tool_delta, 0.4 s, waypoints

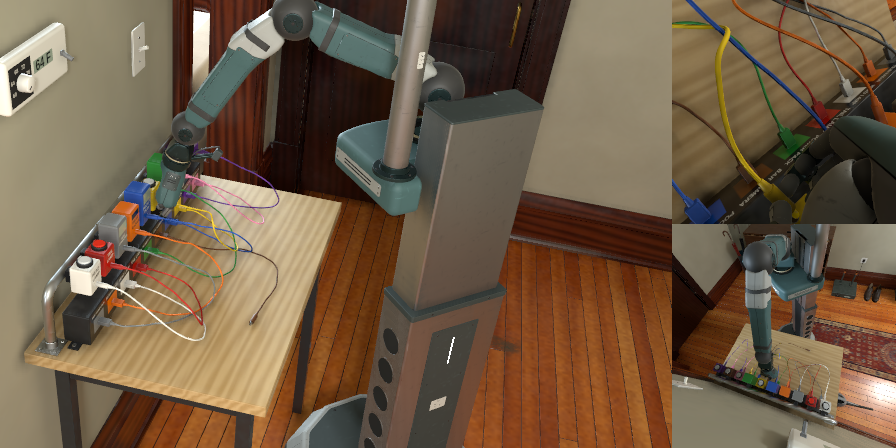R -292 1084 1666, -24 76 60, -18 57 -80, 0, tips 17 36 106, 19 56 109, 7 45 62. Base. Camera 1216, 6 55 83, 99 -11 0

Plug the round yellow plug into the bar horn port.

R505500498500500500500t501504498i501493496m500500500
